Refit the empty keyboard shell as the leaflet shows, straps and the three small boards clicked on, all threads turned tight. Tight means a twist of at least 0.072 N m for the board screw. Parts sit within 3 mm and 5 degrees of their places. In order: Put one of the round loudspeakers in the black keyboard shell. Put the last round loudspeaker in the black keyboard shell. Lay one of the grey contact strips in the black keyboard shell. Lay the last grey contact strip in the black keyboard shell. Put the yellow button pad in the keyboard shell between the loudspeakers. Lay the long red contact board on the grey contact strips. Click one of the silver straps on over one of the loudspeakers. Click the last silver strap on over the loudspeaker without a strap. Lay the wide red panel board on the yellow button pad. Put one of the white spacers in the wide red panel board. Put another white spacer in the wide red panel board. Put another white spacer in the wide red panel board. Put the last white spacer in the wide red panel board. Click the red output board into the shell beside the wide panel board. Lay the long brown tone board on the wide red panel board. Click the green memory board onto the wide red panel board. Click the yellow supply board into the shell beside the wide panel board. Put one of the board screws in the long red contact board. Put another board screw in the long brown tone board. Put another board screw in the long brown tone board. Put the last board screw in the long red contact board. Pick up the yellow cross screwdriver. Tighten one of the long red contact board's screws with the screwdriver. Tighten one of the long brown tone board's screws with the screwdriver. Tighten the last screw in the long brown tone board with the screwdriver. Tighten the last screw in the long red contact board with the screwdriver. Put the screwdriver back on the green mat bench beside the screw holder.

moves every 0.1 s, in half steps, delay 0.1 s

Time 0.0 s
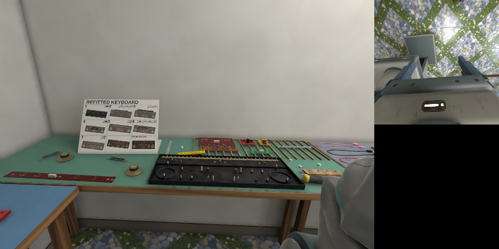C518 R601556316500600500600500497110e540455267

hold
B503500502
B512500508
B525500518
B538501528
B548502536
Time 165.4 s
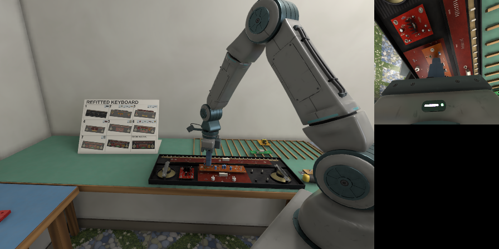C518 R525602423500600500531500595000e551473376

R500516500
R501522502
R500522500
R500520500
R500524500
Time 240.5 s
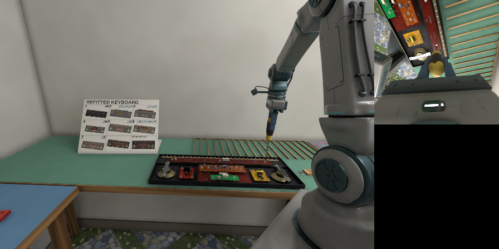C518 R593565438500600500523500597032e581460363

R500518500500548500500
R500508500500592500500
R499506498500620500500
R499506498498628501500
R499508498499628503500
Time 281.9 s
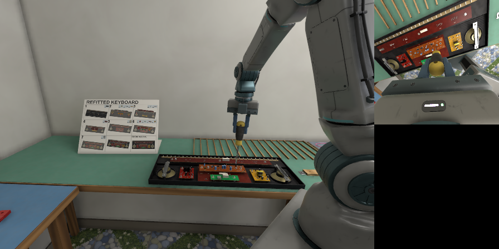C518 R554564421500600500599500489031e564458346

R502498499502374499500
R503498501500374500500
R503498501500374500500
R501500502502374499500
R501500502503374501500
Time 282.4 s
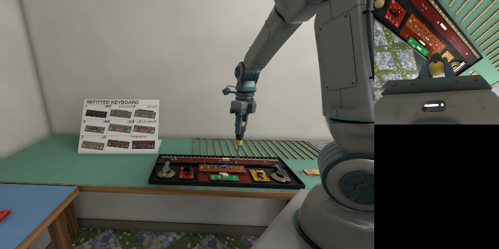C518 R555564421500600500555500584031e568457348

R500500500503382501500
R501498502500424500500
R500498500500468500500
hold
hold
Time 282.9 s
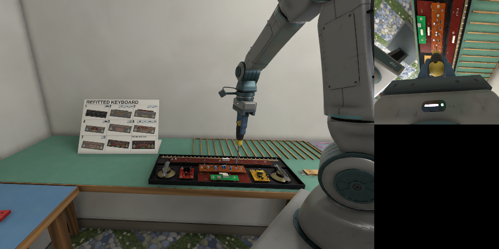C518 R555564422499600500491500600031e570457348

hold
R500510500
R500520500501508497500
R500518500499548498500e480504502
R499506498500592500500e479504498
R499506498498620501500
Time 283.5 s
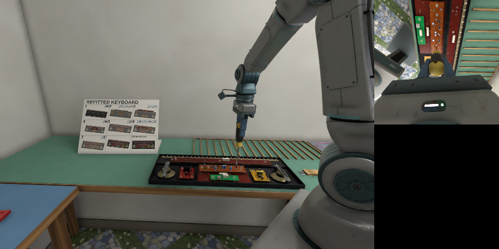C518 R555566422500600501512499599031e567457348

R499506498498626501500
R497506499498628501500
R497506497498628501500
R497506497498628501500e467508496
R497506499498628501500
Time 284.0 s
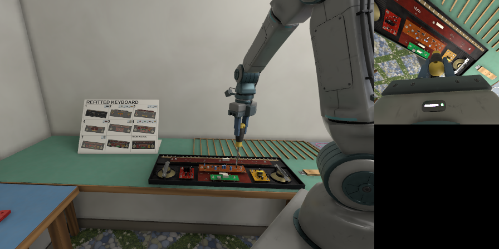C518 R555566421501600501593499537031e563458347

R497508499498628501500
R497508499498628501500
R497508499498628501500e448516495
R496508499498628501500e436522495
R496508499498628501500e429526495
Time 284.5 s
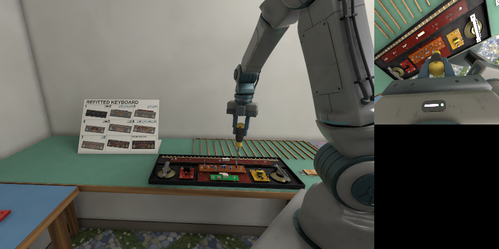C518 R554565421501600500575499434031e551461345

R496508499498628501500e428530497
R497508499498628501500e426536498
R497508499498626501500e422542499
R497508499496626501500
R497508499496628501500
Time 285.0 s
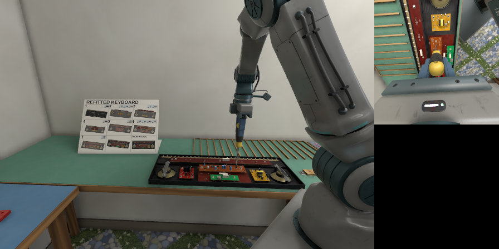C518 R554565422501600500476500403031e534470344

R497510499496628501500
R497510499496628501500
R497510499496628501500
R497508499496620501500
R497498497496578501500
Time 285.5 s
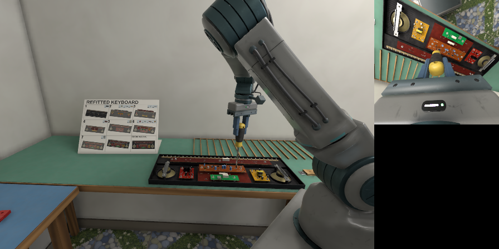C518 R555565422500600500403500477031e517484345

R497490497497526503500
R497488497499462503500
R499492498499416503500
R500498500501390502500e554450491
R500498500501384502500
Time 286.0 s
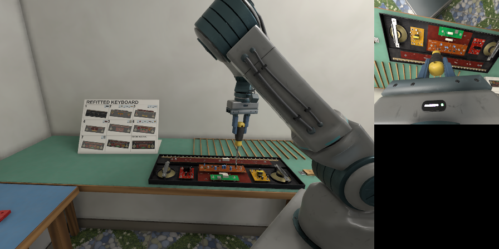C518 R554564422500600499407499463031e522478344

R497498499503382501500
R499498498503384501500
R502500499502384499500
R502500499502384499500
R500498500502384499500
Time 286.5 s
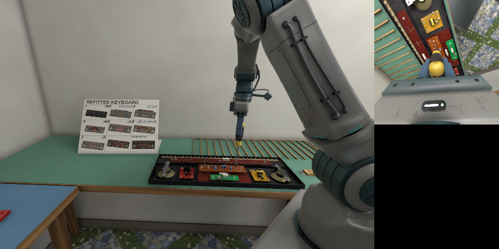C518 R554564421501600499482499402031e539467343

R501498497501384502500
R501498497501384502500
R502500499500384500500
R502500499502384499500e546484507
R502500499502384499500
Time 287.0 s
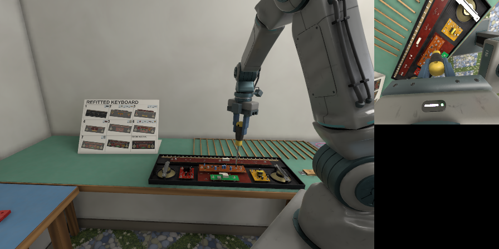C518 R554564421501600500574499433031e556460345

R502498499500384500500
R502498499500392500500
R500498500500428500500
R500500500
hold
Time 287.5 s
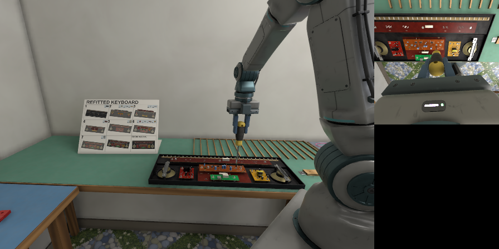C518 R554564421501600500600499508031e562458346

R500500500500500500500
hold
R500504500
R501514502
R501516502500518500500
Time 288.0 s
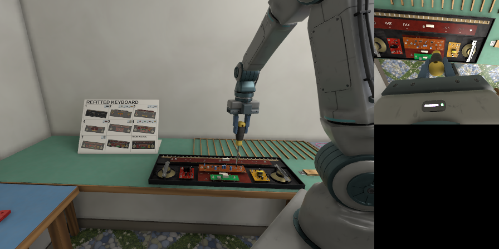C518 R554564421501600500600499509031e562458347

R501510502500552500500
R500504500500580500500e468508498
R498504501498590501500
R498504501497590499500
R498504501498592501500
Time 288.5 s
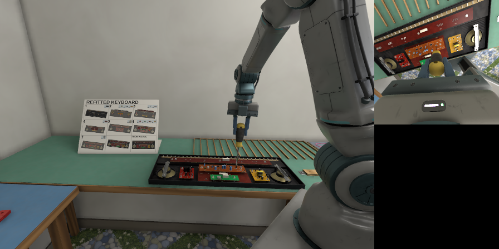C518 R554566421501600500590499457031e555460346

R497504499500590500500
R497506499500584500500e454518493
R497506499498578501500
R498506501498576501500
R498506501498576501500
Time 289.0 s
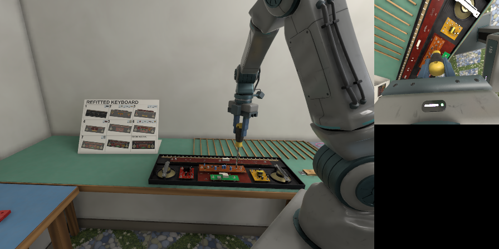C518 R554566422501600500540499408031e545464345

R497506499498578501500
R497506499498564501500
R497506499498536501500
hold
hold
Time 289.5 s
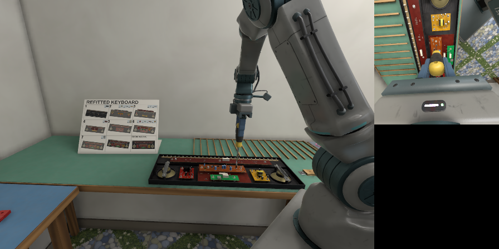C518 R554566422501600500495500400031e538467345

R499502498498494501500
R499496498498488501500
R499478498498488501500
R499458498499484503500
R491458499501450502500
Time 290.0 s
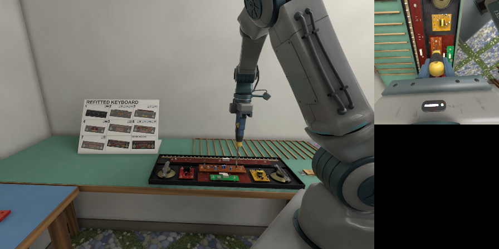C518 R554563422501600499501499400031e542465343

R483472499500410500500
R477486501502386499500e554476500
R475492501503382501500e549482503
R475496500503380501500
R475496500502380499500
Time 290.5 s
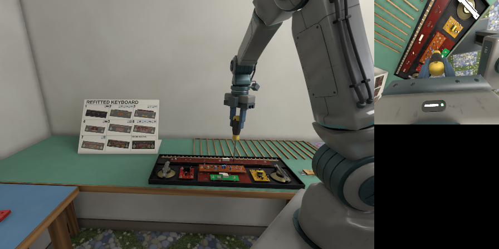C518 R549558422501600500574499433031e555460343

R475498501500380500500
R475498501500380500500
R476500503501380502500
R475500501503380501500
R477500501502380499500
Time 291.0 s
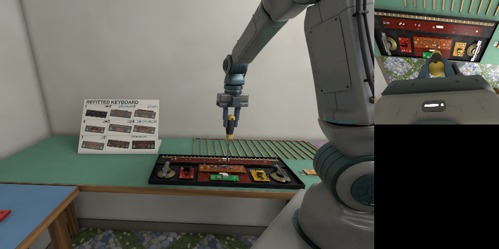C518 R543558422500600500595500531031e561458345

R475500501502380499500
R476500503500380500500
R476500503500380500500
R474500504502378499500e496502508
R473500502503378501500e496502508
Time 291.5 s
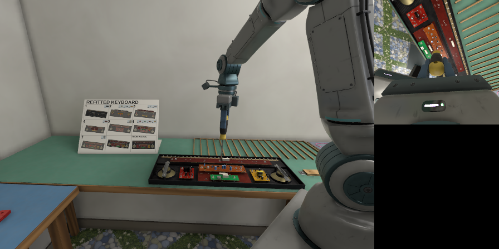C518 R537558423500600500521499598031e562459348

R473502502503378501500
R474502504500380500500
R474502504502378499500
R473504502502378499500
R473504500502378499500
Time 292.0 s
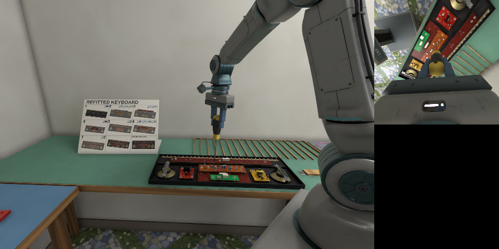C518 R530559424499600501425499566031e561459350

R473504502500384500500
R477510501500408500500
R485516500500436500500
R494512500500466500500
hold
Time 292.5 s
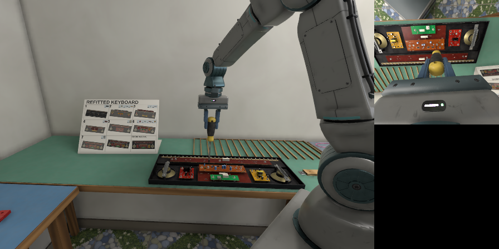C518 R525561424499600500400499493031e560460354

hold
hold
R500500500
R500502500
R500510500
R499518498
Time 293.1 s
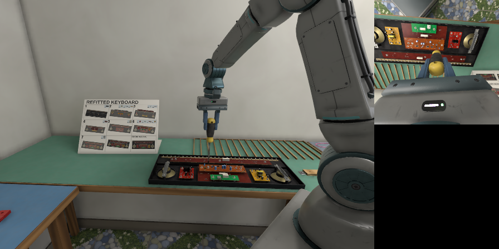C518 R524562424499600499400499491031e560461354

R499522498
R500518500502508499500
R500512500500548500500e484504495
R500506500498592501500
R499506498498620501500
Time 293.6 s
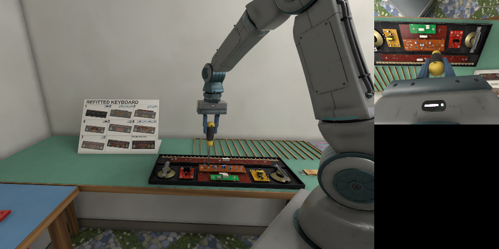C518 R525565424499600500401499511031e557461354

R499506498500626500500
R501506497501628502500
R499506498499628503500e475504487
R499506498498626501500
R497506499498626501500
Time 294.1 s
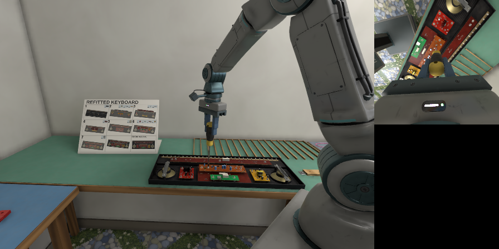C518 R525565423500600501463499593031e552462351

R497508497498628501500
R499508498498628501500e466512485
R497508497498626501500e459514483
R497508497498626501500e457516482
R497508497498628501500e457518484
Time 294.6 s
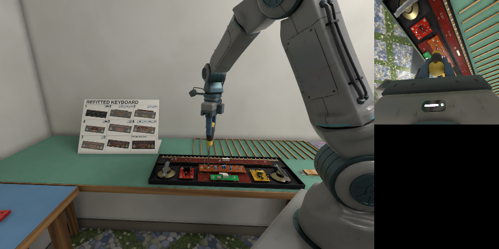C518 R525565423501600501565499576031e544464347

R497508499498628501500e453522485
R496508499498628501500e449526485
R495510497498626501500e445528484
R495510497498626501500e445532484
R496510499496628501500e443536486
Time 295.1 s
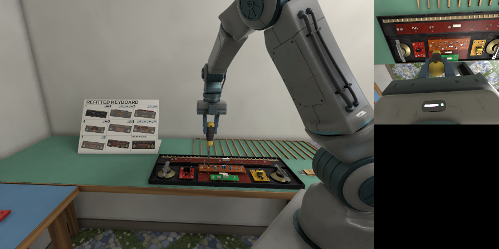C518 R525565423501600501597499477031e533470342

R496510499496628501500e441542487
R497510499496628501500e439544488
R497510497497626499500e439548488
R497510497496626499500e443550491
R497510499496626499500e444554495
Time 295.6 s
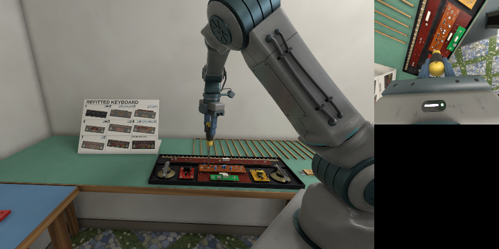C518 R524565424500600501525501403031e519481339

R497510499496628501500e446556496
R497510497496628501500e449558499
R497510497494628502500e452558500
R497512497494626502500e457558503
R497510497494618502500e464552505
